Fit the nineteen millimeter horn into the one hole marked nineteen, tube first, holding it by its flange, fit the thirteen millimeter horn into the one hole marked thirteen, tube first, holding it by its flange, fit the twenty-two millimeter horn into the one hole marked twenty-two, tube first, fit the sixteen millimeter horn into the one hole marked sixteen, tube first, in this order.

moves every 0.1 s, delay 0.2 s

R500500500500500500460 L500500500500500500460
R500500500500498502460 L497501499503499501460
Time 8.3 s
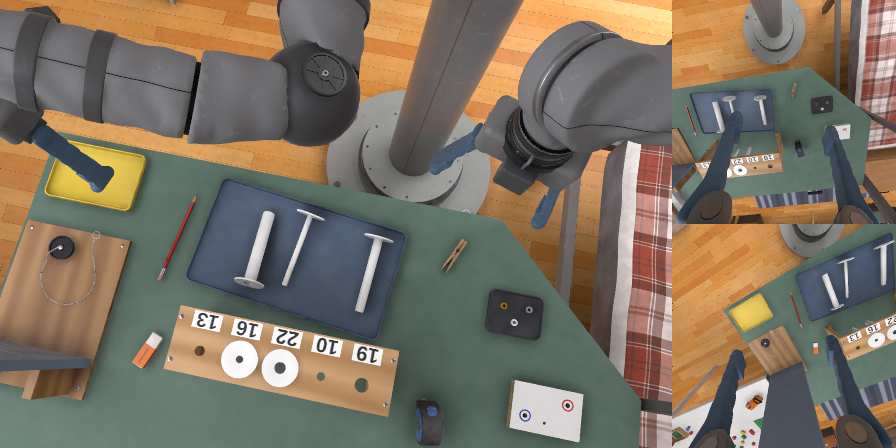C576 R419658312500600500587500450124e498620313 L552660301500600500587500450124e636593297

R499500499501496506460 L492502497506498502460
R498500499502493511500 L485503495512497503460
R498501498504490515500 L480505493516496504471
R497501498504489518460 L477505492519494504500
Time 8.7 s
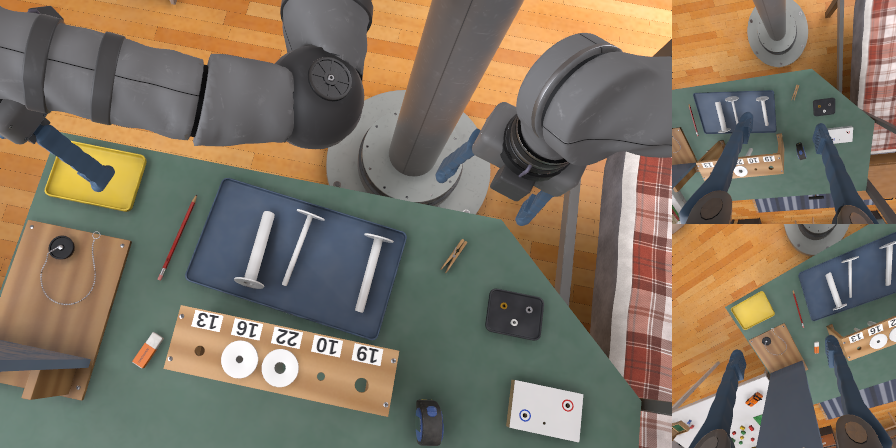C576 R419658312495600501588504453117e499622313 L551660301498600505587504451085e635594296

R498501498505488518460 L478506491520493505500
R498501498505487518460 L478506492520493505500
R498501497506487518460 L479506492520492506500
R499502497506487518460 L481505491520492506500
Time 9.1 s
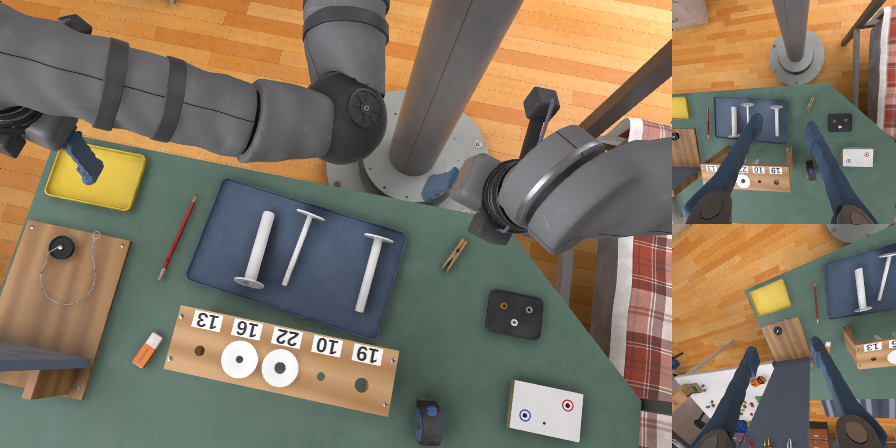C576 R418658312473596503590526466070e506635314 L543662298492596528590519461066e631602294

R500503497506487518460 L483505491519491507500
R501504497506487518500 L485505491519490507500
R502505496505488519500e506557529 L486506492518489508500
R504508493505488519500e503560535 L488506492518489509500
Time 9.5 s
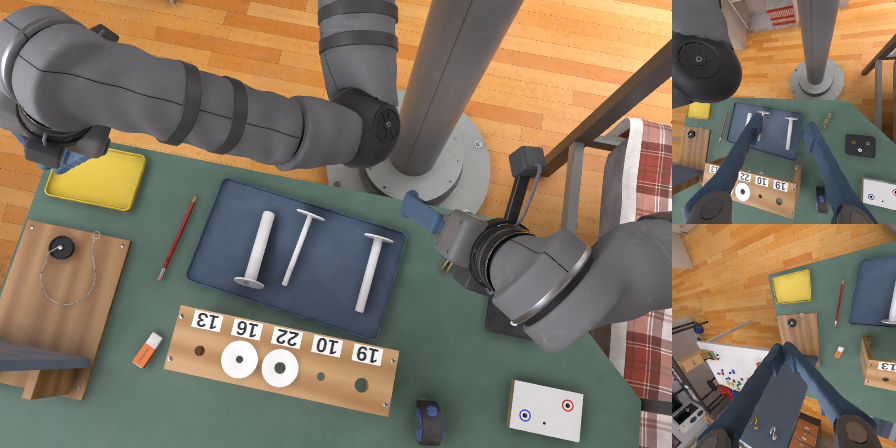C576 R418659311451587504586548484000e512652319 L536664294481585550591534477066e626611293

R505511492505488519500e501561541 L489506492517489509500
R509516487504487518500e499560548 L490505492517488509500
R513522482502487518500e500559554 L491505492516488509500
R518530474500486518500 L492505493516487510500
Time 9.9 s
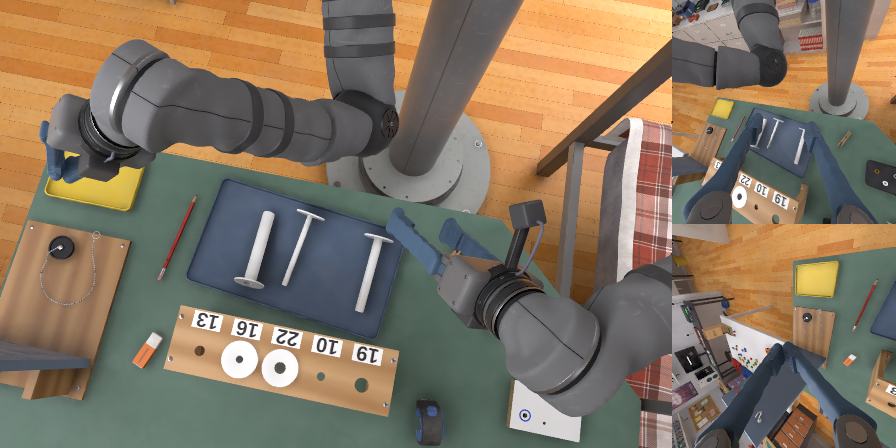C576 R419662308431573500573569500000e514673331 L531666291465569563588547499066e626622292

R521536466498484517500 L493505492515487510500
R523541461497482515500 L492505492515486510500
R523543458497481513500 L491505493515486510500
R522544461498480511500 L491506493515486510500
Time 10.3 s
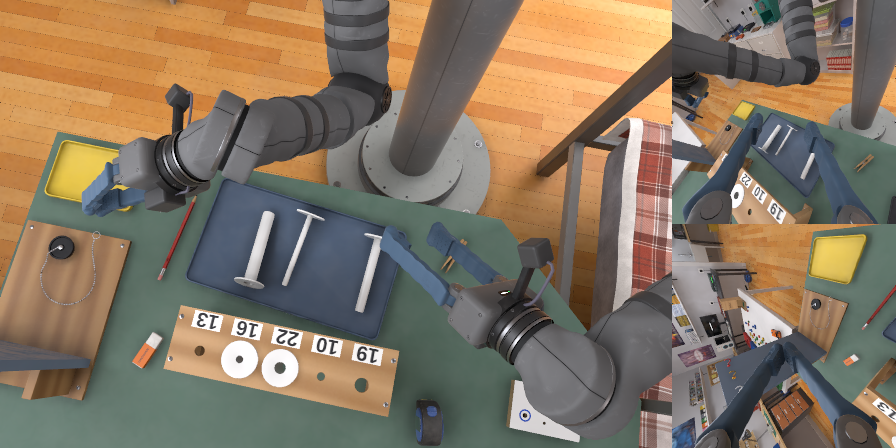C576 R426672298418556486554583511000e515693352 L529668289447550568581555522066e630634294

R521543465498479510500 L490507492515485510500
R522543473498478509500 L487508492514484509500
R525543480497478508500 L484508491513483508500
R531543487496478507500 L481509491512482507500
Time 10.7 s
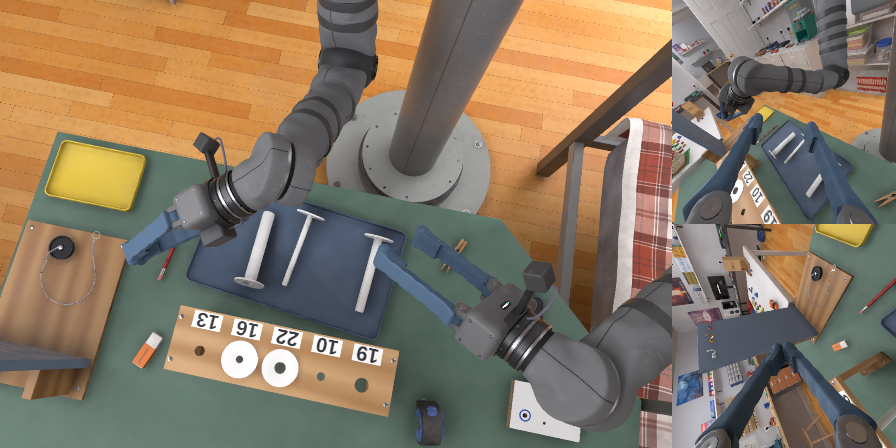C576 R434688284417543464538590521000e511705372 L525670286430530565567558546066e634647297

R537544493495478506500 L478510490511481506500
R544543494495477504500 L475512489510480505500
R549541491495477502500 L473513487509479504500
R551537483496476501500 L472513486508479503500
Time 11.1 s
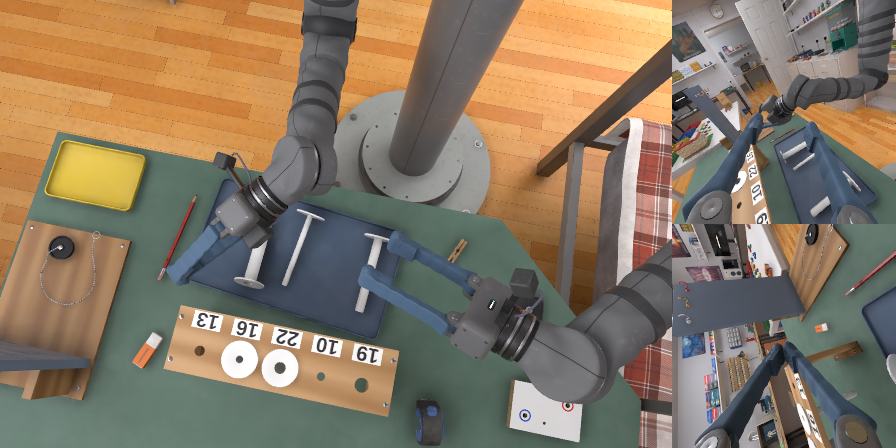C576 R447704280426534441523594524000e503710394 L518674282415515551550554568066e637659303

R550533476497476500500 L472513485508478502500
R548529470497476500500 L472513484508478501500
R546526466497477500500 L473513484508478502500
R544524462497477500500 L475513483508479502500
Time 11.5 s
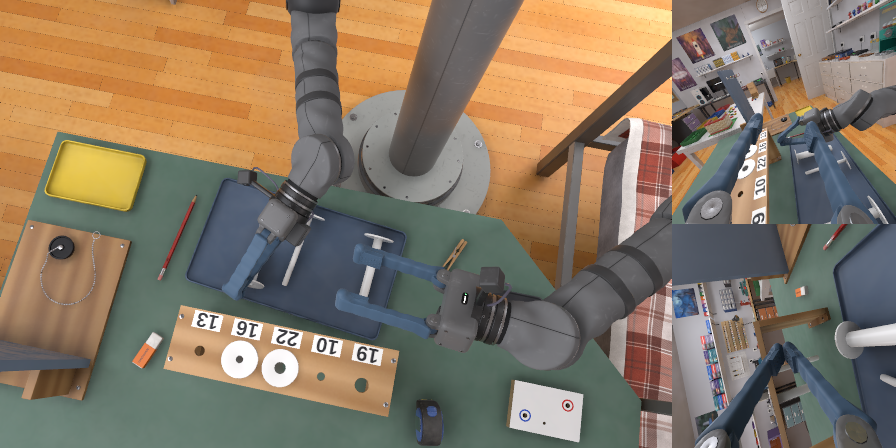C576 R466718274446530421515595526000e495710408 L508678277404508528528547583066e637670309

R541522460498477500500 L477513482508479503500
R536518462498479500500 L479512482509479503500
R531515467498481500500 L481512481510479503500
R525511473497485500500 L482511481510479503500
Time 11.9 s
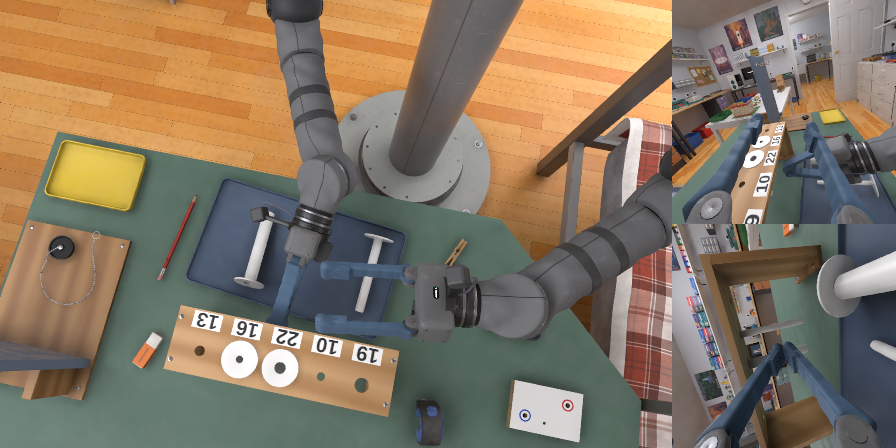C576 R482727261470527408508596526000e487708404 L499683270400504503504538592066e634678314

R517508479498489500500 L484511481510480504500
R510503485498493500500 L485510482510480504500
R504501492 L487511481511480504500
L487510481511480503500
